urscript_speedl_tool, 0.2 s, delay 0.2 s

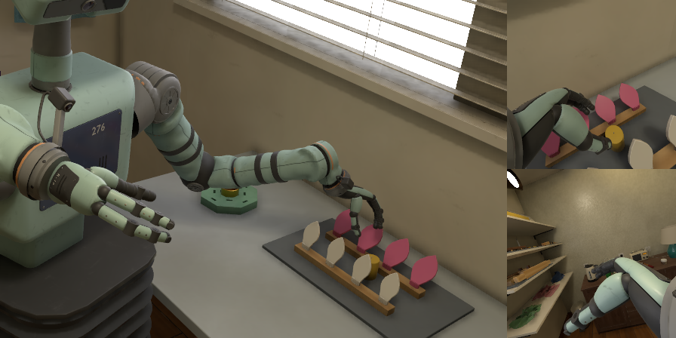R -70 403 669, 90 38 20, 28 -17 -94, 81, tips 13 -10 103, 18 89 104, 3 90 105. L 334 814 1348, 30 88 -36, -77 0 -63, 54, tips 13 -6 104, 18 -72 105, 3 -73 105. Base. Camera 937, 4 46 89, 100 -9 0

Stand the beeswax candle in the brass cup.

speedl(in_tool([0.001, -0.001, -0.002, 0.00, 0.00, 0.00]), a=5) # right
rq_move(0) # right
set_thumb([0.000, 0.000, 0.000]) # right
set_index([0.000, 0.000, 0.000]) # right
set_middle([0.000, 0.000, 0.000]) # right
speedl(in_tool([-0.002, -0.001, 0.007, 0.00, 0.00, 0.00]), a=5) # left
rq_move(83) # left
set_thumb([0.000, 0.000, 0.000]) # left
set_index([0.000, 0.000, 0.000]) # left
set_middle([0.000, 0.000, 0.000]) # left
set_base([0.000, 0.000, 0.00])
